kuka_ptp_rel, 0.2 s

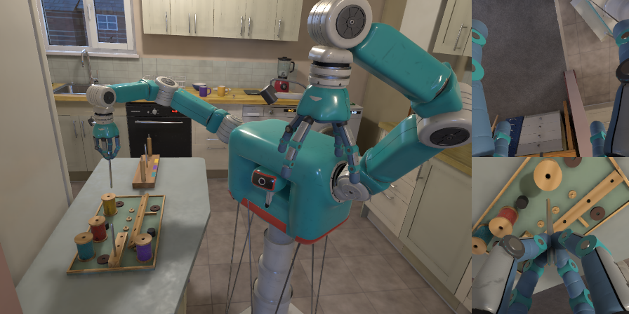R joints 109 82 -97 85 113 -92 -124, 478 -428 260, 0 0 -100, -84 54 0, 2, tips 0 -7 123, 8 0 123, 0 8 123, -7 0 123. L joints 154 71 -117 75 -44 115 -60, 374 339 504, 0 0 -100, 0 -100 0, 126, tips 0 73 123, 73 0 123, 0 -73 123, -73 0 123. Torso joints 427. Base. Camera 783 601 703, -61 -69 -39, -76 64 5

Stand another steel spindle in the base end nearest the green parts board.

R: PTP_REL {A1 -0.01, A2 6.36, A3 -1.54, A4 2.67, A5 -1.54, A6 0.12, A7 3.11}
R: GRIP(0.0)
L: PTP_REL {A1 0.05, A2 -0.07, A3 0.03, A4 -0.18, A5 0.01, A6 0.13, A7 -0.04}
SET_torso({t1 -0.8})
